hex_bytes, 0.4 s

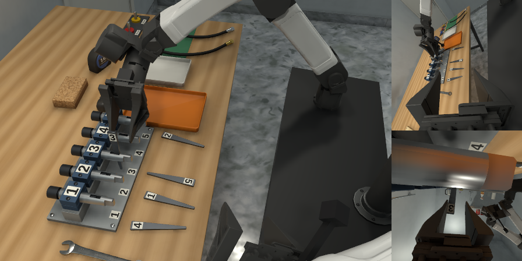R -154 557 532, -18 31 -93, 98 1 -18, 40. L 82 453 273, -24 44 86, 87 49 -1, 75. Camera 662, 1 71 70, 100 -1 0

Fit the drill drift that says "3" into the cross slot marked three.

57D80C5B1849A5C795772800800800800800800000
